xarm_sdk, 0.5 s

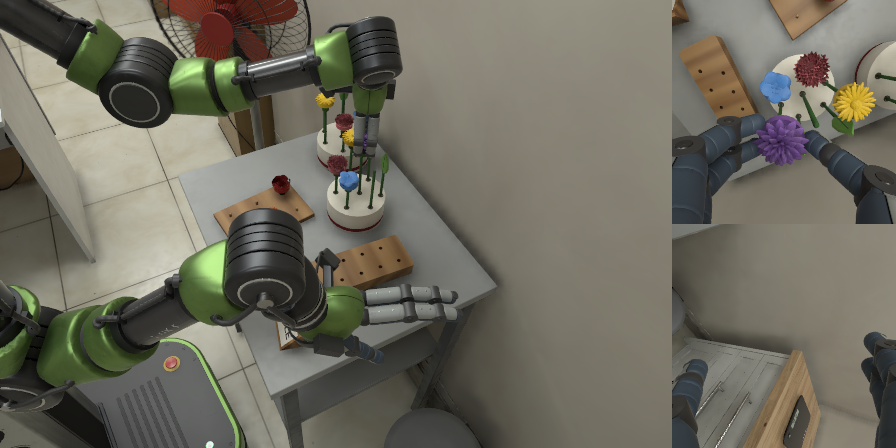R 447 -423 1066, 76 -42 -49, 43 -24 87, 126, tips 0 -75 146, 12 74 147, -12 74 147. L 648 -58 1017, -1 -1 -100, 62 78 -1, 31, tips 0 24 145, 12 -24 146, -12 -24 147. Base. Camera 213 -594 1606, 36 52 -77, 83 -55 2
right.set_servo_cartesian([446.9, -422.6, 1066.5, 119.6, -0.1, 61.1])
right.set_gripper_position(850)
right.move_thumb(0.0, -74.9, 145.6)
right.move_index(11.5, 73.7, 146.7)
right.move_middle(-11.5, 73.7, 146.7)
left.set_servo_cartesian([647.8, -57.8, 1016.6, -179.4, -0.2, 141.4])
left.set_gripper_position(208)
left.move_thumb(0.0, 24.0, 145.4)
left.move_index(11.5, -23.9, 146.5)
left.move_middle(-11.5, -23.9, 146.8)
base.move(0.0, 0.0, 0.0)

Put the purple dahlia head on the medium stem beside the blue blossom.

right.set_servo_cartesian([446.8, -422.5, 1066.6, 119.5, -0.1, 61.1])
right.move_index(11.5, 73.6, 146.8)
right.move_middle(-11.5, 73.6, 146.8)
left.set_servo_cartesian([674.3, -84.3, 994.6, -179.2, 0.0, 144.7])
left.set_gripper_position(108)
left.move_thumb(0.0, 18.1, 143.2)
left.move_index(11.5, -19.1, 145.2)
left.move_middle(-11.5, -18.7, 145.3)
